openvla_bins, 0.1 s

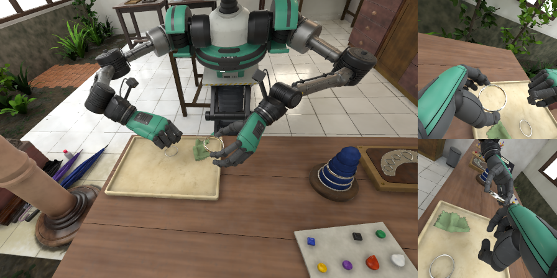R -115 11 586, 33 64 69, 89 2 -45, 6, tips 18 32 107, 18 62 107, 6 43 74, -10 40 66, -21 39 59. L 23 16 533, -79 29 54, 13 -79 60, 61, tips 15 -13 125, 21 -83 125, 4 -96 126, -12 -90 121, -28 -91 107. Base. Camera 515, -9 -71 -70

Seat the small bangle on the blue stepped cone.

120 129 143 130 129 146 16 128 128 128 128 128 128 128 128 128 128 128 128 128 128 128 141 124 121 124 134 123 123 128 128 128 128 128 128 128 128 128 128 128 128 128 128 128 128 128 128
